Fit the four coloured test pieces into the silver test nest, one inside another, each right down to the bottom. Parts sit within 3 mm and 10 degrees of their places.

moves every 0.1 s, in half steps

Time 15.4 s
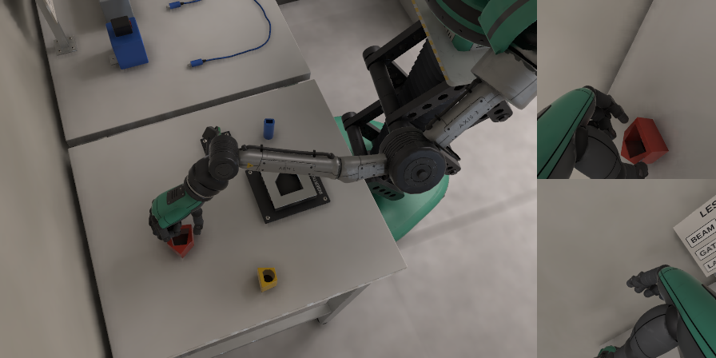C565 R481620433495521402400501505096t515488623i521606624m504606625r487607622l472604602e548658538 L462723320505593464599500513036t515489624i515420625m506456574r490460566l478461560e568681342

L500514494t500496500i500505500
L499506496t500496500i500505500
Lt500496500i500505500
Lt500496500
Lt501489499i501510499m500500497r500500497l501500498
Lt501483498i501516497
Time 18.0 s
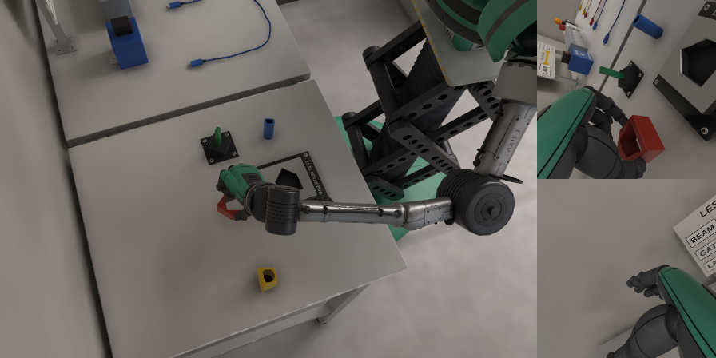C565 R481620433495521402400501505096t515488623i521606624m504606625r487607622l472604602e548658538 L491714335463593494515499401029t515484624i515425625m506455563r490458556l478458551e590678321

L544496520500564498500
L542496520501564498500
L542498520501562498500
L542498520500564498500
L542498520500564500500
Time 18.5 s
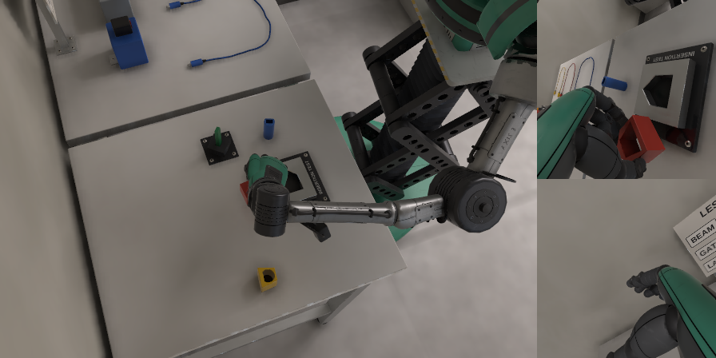C565 R481620433495521402400501505096t515488623i521606624m504606625r487607622l472604602e548658538 L502714341467593514459499409029t515484624i515425625m506455563r490458556l478458551e586676321

L540498521500564500500t500481496r500499500
L540500521500562498500e479480497
L540500521500564498500e481464488
L542502520500564498500e482458484
L538502519500560498500e483462488
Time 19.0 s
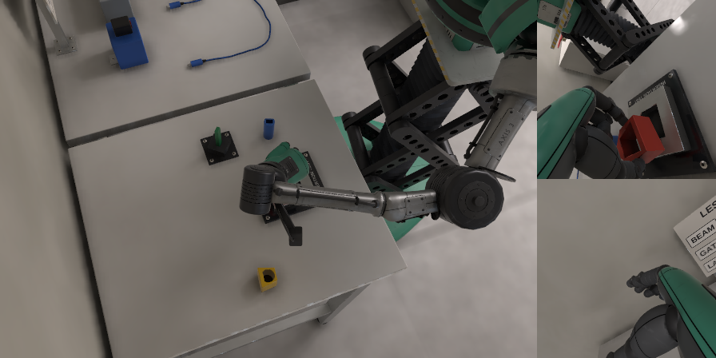C565 R481620433495521402400501505096t515488623i521606624m504606625r487607622l472604602e548658538 L513714347480593530417499445029t514484624i515425625m506455563r490457556l478458551e582670320

L531504517500550498500e484472494
L522506513500536498500e487482497
L514510507500522498500e492488500
L507512502500512500500e496494499
hold
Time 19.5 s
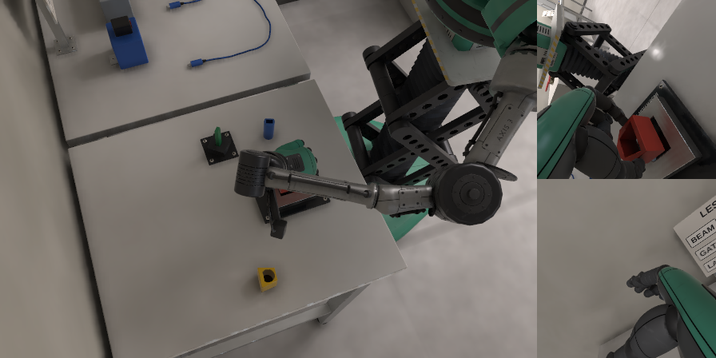C565 R481620433495521402400501505096t515488623i521606624m504606625r487607622l472604602e548658538 L517716349488593534406500466029t514484624i515425625m506455563r490457556l478458551e579665319

hold
hold
hold
L501502498501498496500
L501506498e494494501
L500506500e496490499
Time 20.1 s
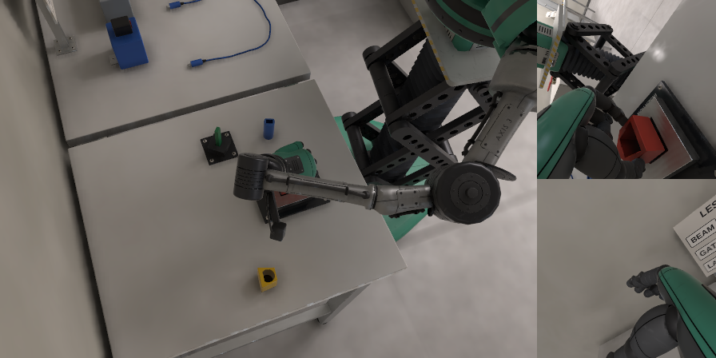C565 R481620433495521402400501505096t515488623i521606624m504606625r487607622l472604602e548658538 L517717349489593534406502466029t514484624i515425625m506455563r490457556l478458551e578665319

L500504500e497490497
L500504500
L500504500
L500506500
L500508500
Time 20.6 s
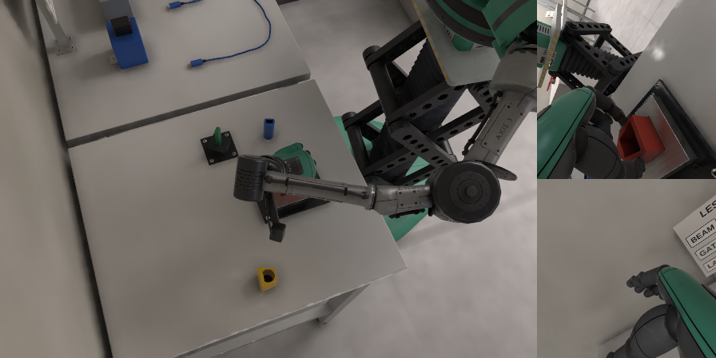C565 R481620433495521402400501505096t515488623i521606624m504606625r487607622l472604602e548658538 L517719349489593534406502466029t514484624i515425625m506455563r490457556l478458551e578664319

hold
hold
hold
L502510500500498500500
L502518500
L502518500
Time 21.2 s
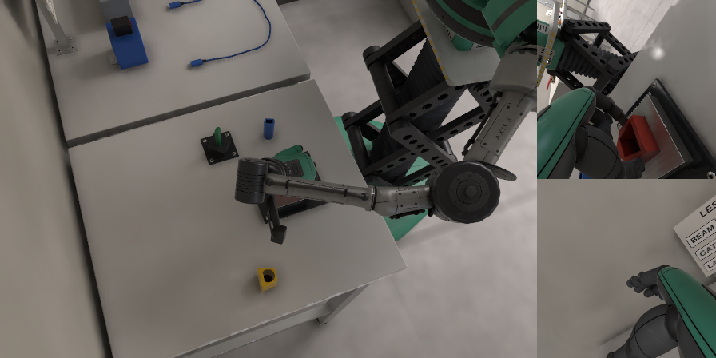C565 R481620433495521402400501505096t515488623i521606624m504606625r487607622l472604602e548658538 L518721349489593534406502465029t514484624i515425625m506455563r490457556l478458551e578665319

L500510500
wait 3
L500500500t501491499i501510499
Lt499500500i500501500
Lt500501500i500499500
L500496500t500501500i500499500
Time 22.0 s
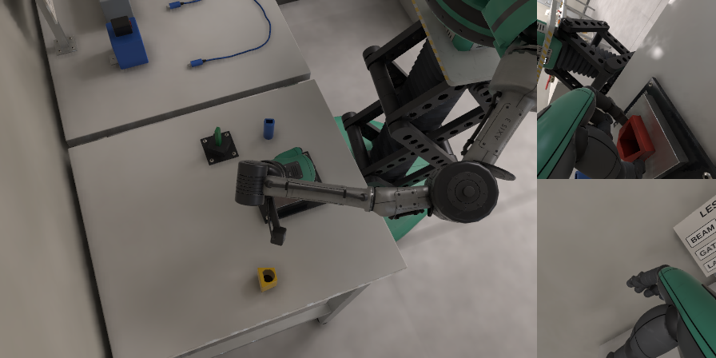C565 R481620433495521402400501505096t515488623i521606624m504606625r487607622l472604602e548658538 L518723349489593534406502465032t514486624i514423625m506455563r490457556l478458551e578665319

L500480500t500502500i500498500
L499462496500494500500t500502500i500497500
L498460474500476500500t500506500i500493500m500501504r500502503l500501503
L495470448500454500500t501504500m500500506r500503504
L492480434500444500500m500500506r500502506l501502506
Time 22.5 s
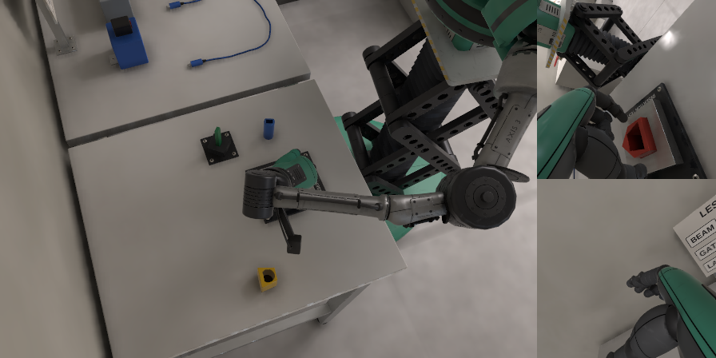C565 R481620433495521402400501505096t515488623i521606624m504606625r487607622l472604602e548658538 L516715342482594530417502445040t514491624i514416626m506456568r490459559l478459553e582663316

L491486430500442500500t501500500m500500506
L491490430500442502500m500501505l500500503
L491492430500440502500m500501504r500500502l500500502e545478474
L489492433498442500500r500500502l500500502
L489494431498442500500r500500502
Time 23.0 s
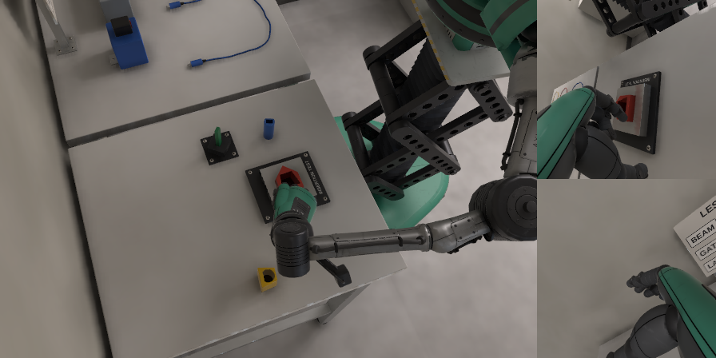C565 R481620433495521402400501505096t515488623i521606624m504606625r487607622l472604602e548658538 L513713323469594516456501410040t515491624i514416626m506457574r490460564l478461559e593658309

L489496433498442500500r500500502
L489496431500442502500
L487496431499442502500
L487500433498444500500
L488502443498452500500
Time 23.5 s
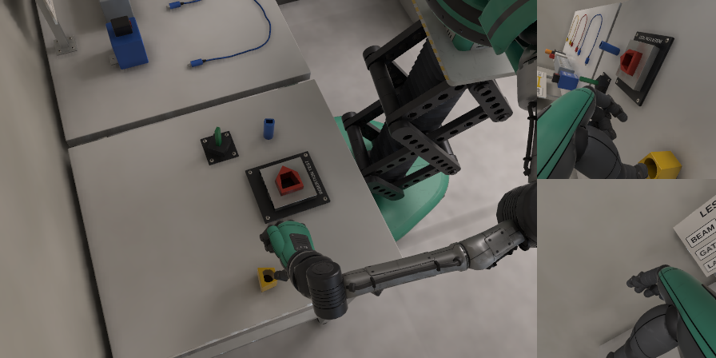C565 R481620433495521402400501505096t515488623i521606624m504606625r487607622l472604602e548658538 L510712305465594498506500400040t515491624i514416626m506457574r490460566l478461559e602655306

L489504457498460500500
L491508473498474500500
L493510487500486502500
L497506495
L500502498
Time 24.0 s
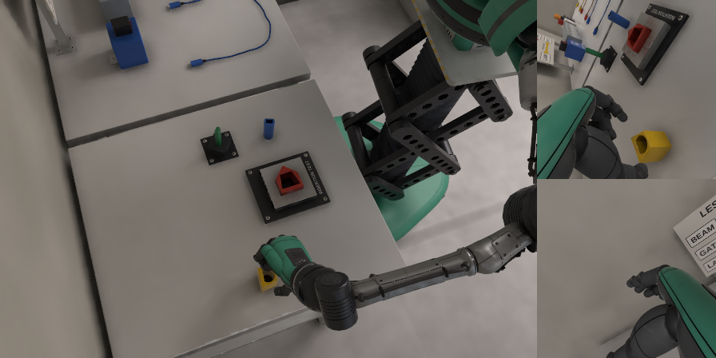C565 R481620433495521402400501505096t515488623i521606624m504606625r487607622l472604602e548658538 L509714299465593492523500403040t515491624i514416626m506457574r490460566l478461559e604654306

hold
hold
L494520500t500497500i500502500
L487538499t500495500i500504500
L487538499
L491522498t500496500i500505500
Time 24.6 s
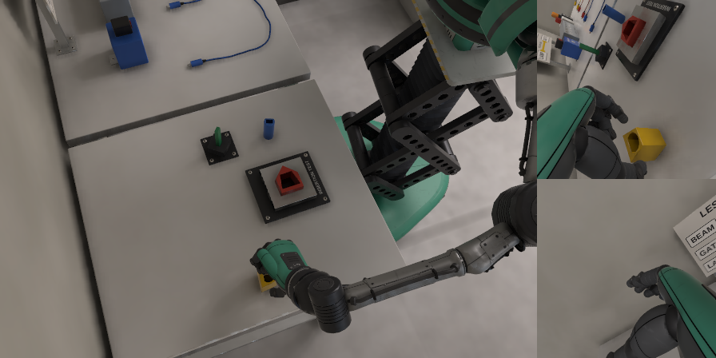C565 R481620433495521402400501505096t515488623i521606624m504606625r487607622l472604602e548658538 L507720299465593492522500403034t515487624i514419626m506457574r490460566l478461559e601658307

L496510499t500497500i500505500
Lt500497500i500505500e498494499
Lt500497500i500506500
Lt500496500i500506500
Lt500496500i500506500
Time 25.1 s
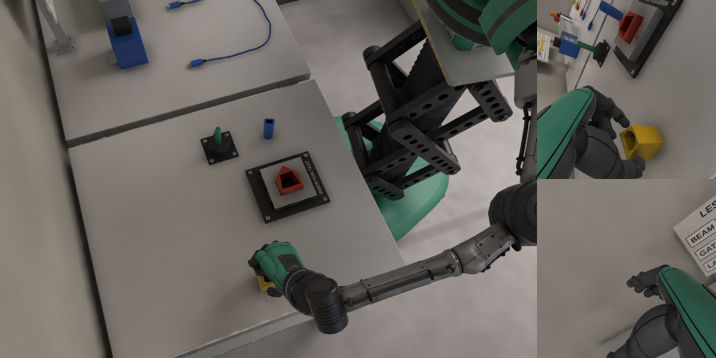C565 R481620433495521402400501505096t515488623i521606624m504606625r487607622l472604602e548658538 L506721299465593491522499403025t515482624i515427626m506457574r490460566l478461559e600657307

Lt500496500i500506500
Lt500496500i500506500
Lt500496500i500506500
Lt500496500
Li501506498
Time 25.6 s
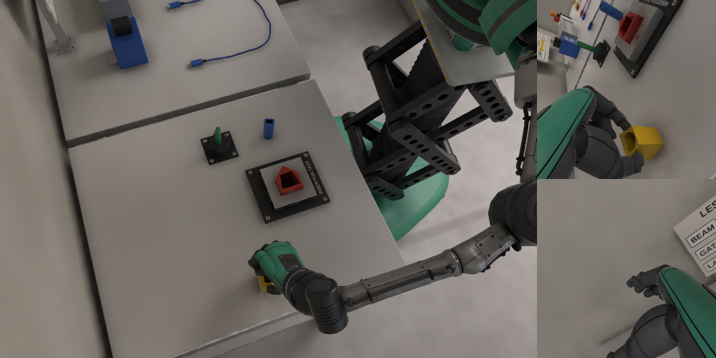C565 R481620433495521402400501505096t515488623i521606624m504606625r487607622l472604602e548658538 L506721299465593491522500403018t515478624i515433626m506457574r490460566l478461559e600657307

Lt501490498i502512496m500500498r500500498l501500498
Lt502483496i503517494m500500497r500500497
L500496500500498500500t501482495m500500497l501500497
L501486504500494500500t501482495i502516495m500500497r500500497
L503476512500486500500m500500497r500500497l500500498
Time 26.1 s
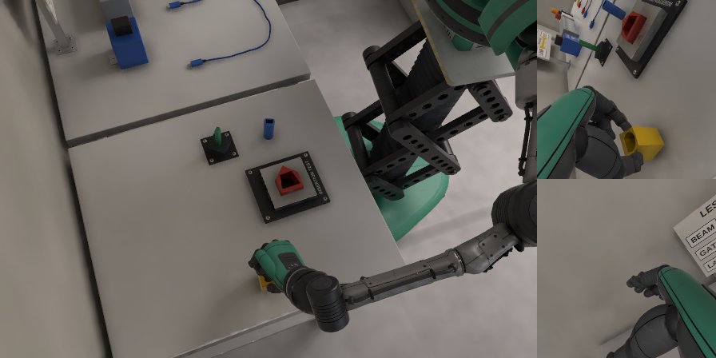C565 R481620433495521402400501505096t515488623i521606624m504606625r487607622l472604602e548658538 L506719299465593490525499403016t515477624i515435625m506457570r490460562l479460556e601657307

L505470530498468500500m500500497l500500498
L510470549500452500500m500500497r500500497l500500498
L514472563500444500500
L515474566502442500500m500500497r500499497l500499498
L512478565502444500500
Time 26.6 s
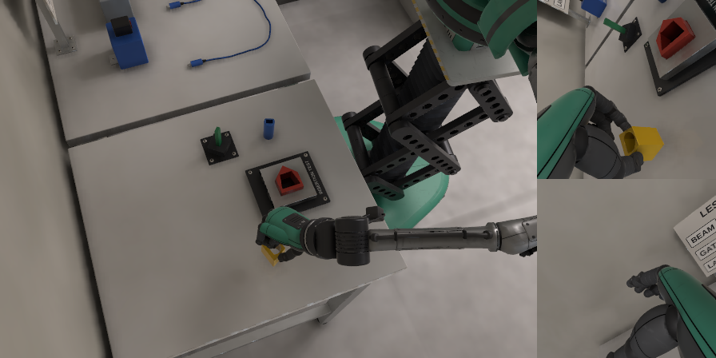C565 R481620433495521402400501505096t515488623i521606624m504606625r487607622l472604602e548658538 L509713312474593475565498424016t515477624i515435625m506456565r490459558l479460553e614646303

L509480562502448501500
L509482560502450501500t502483496m500499498r499499499l500499499
L511482559502450500500
L511484559500446500500
L509484562500444500500m500499499r500499499l500499499
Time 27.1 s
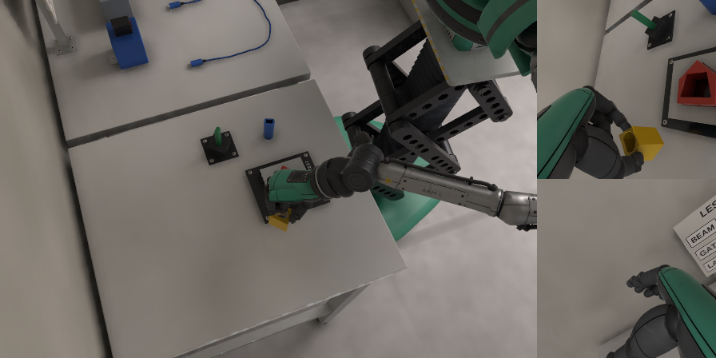C565 R481620433495521402400501505096t515488623i521606624m504606625r487607622l472604602e548658538 L512709328487593467592499461017t516477624i515435625m506455563r490458557l478459552e617643303

L507484562500440502500
L508484564500440502500
L510488564500440500500
L510492565500440500500
L509500560498444499500e419572537
